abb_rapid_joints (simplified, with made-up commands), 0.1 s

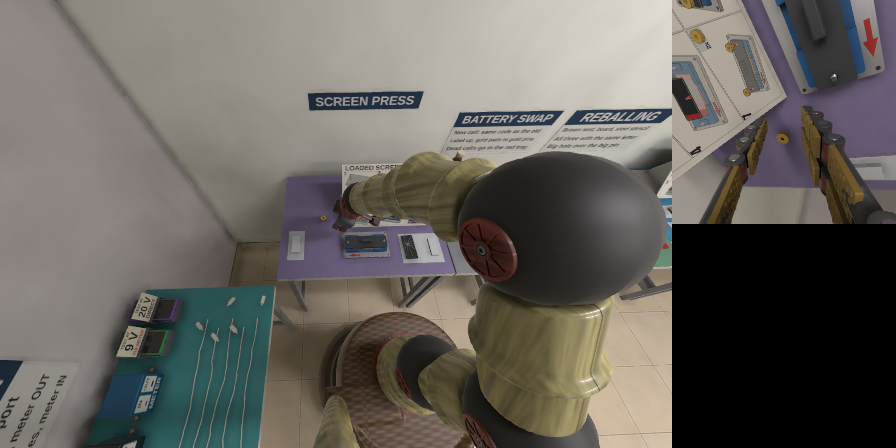R joints -16 -13 41 115 -1 14 -50, 501 131 795, 38 10 -92, -86 41 -31, 41. Torso joints 27. Camera 43 187 1505, 53 -4 -85, -8 -100 0
MoveAbsJ [-15.6,-12.8,40.9,114.5,-0.9,13.9,-50.2], v10, fine, tool0;
g_MoveTo 40.7;
Set_torso [27.4];

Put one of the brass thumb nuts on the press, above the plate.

MoveAbsJ [-17.1,-10.9,40.6,112.6,-2.3,14.0,-75.2], v150, fine, tool0;
